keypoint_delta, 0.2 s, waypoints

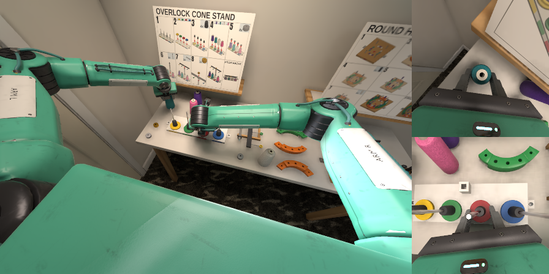R -12 544 439, 4 89 46, 100 1 -9, 42. L -218 515 651, -11 89 45, 97 0 25, 45. Base. Camera 588, 0 81 58, 100 0 0

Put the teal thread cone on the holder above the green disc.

R500501500 L501500500490501498509501503 B500500500
